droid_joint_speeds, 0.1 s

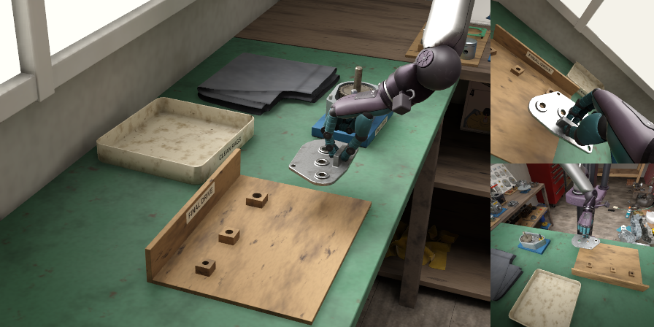R joints 18 46 60 137 49 -59 -50, 416 186 121, 18 3 -98, 97 15 18, 5, tips 15 38 125, 21 58 125, 4 57 126, -10 40 66, -22 39 59. Torso joints 689. Camera -77 1358 770, 45 -76 -47, -86 -51 1

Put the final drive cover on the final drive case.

[1.00, -0.35, 0.05, 0.09, -0.45, 0.78, -0.16, 1.00, 0.000, 0.000, 0.000, 0.000, 0.000, 0.000, 0.000, 0.000, 0.000, 0.000, 0.000, 0.000, 0.000, 0.000, 0.000, -0.001]
